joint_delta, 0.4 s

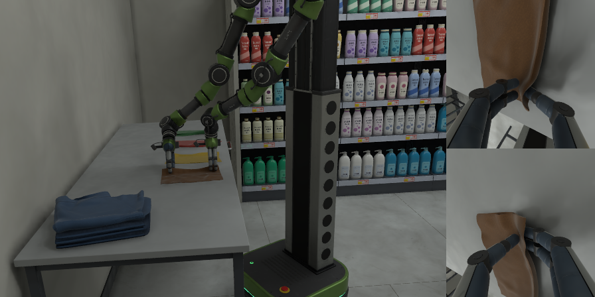R joints 26 17 36 70 -74 57, 513 -255 823, 19 36 -91, -42 -81 -41, 3, tips 0 -10 145, 12 10 146, -12 10 146. L joints -60 26 35 17 -53 113, 336 -165 823, 19 37 -91, -42 -81 -41, 5, tips 0 12 145, 12 -11 146, -12 -10 146. Torso joints 839. Base. Camera 1169 1355 1452, -48 -82 -30, -86 52 -4

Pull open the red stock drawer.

R512499505498485502521t500488500i500512500m500512501 L493516478493502511518t500511501i500489500m500489500 B500500500
